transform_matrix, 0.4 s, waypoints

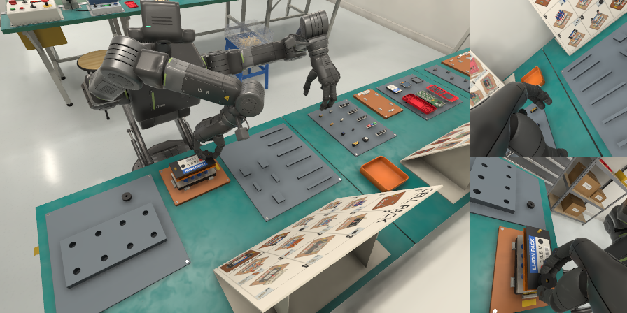R 507 -10 80, 0 0 -100, -51 -86 0, 17, tips 15 30 124, 24 61 124, 7 64 125, -10 43 56, -22 42 51. L 504 389 147, 0 -1 -100, -100 -1 0, 74, tips 15 -2 124, 24 -91 126, 7 -91 125, -10 -40 66, -21 -39 59. Base. Camera 960 -217 639, -55 37 -75, 50 86 5
right matrix: 0.860 -0.510 -0.001 0.507 -0.510 -0.860 -0.002 -0.010 0.000 0.002 -1.000 0.080; gripper: 0.017; thumb: 0.015 0.030 0.124; index: 0.024 0.061 0.124; middle: 0.007 0.064 0.125; ring: -0.010 0.043 0.056; little: -0.022 0.042 0.051
left matrix: 0.005 -1.000 0.000 0.504 -1.000 -0.005 -0.006 0.389 0.006 0.000 -1.000 0.147; gripper: 0.074; thumb: 0.015 -0.002 0.124; index: 0.024 -0.091 0.126; middle: 0.007 -0.091 0.125; ring: -0.010 -0.040 0.066; little: -0.021 -0.039 0.059
base: 0.000 0.000 0.000

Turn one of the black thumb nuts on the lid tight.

right matrix: 0.856 -0.516 -0.002 0.506 -0.516 -0.856 -0.002 -0.010 -0.001 0.003 -1.000 0.080; gripper: 0.012; thumb: 0.014 0.030 0.124; index: 0.024 0.062 0.124; middle: 0.007 0.063 0.125; ring: -0.011 0.042 0.056
left matrix: 0.005 -1.000 0.000 0.503 -1.000 -0.005 -0.005 0.388 0.005 0.000 -1.000 0.147; gripper: 0.073; middle: 0.006 -0.090 0.125
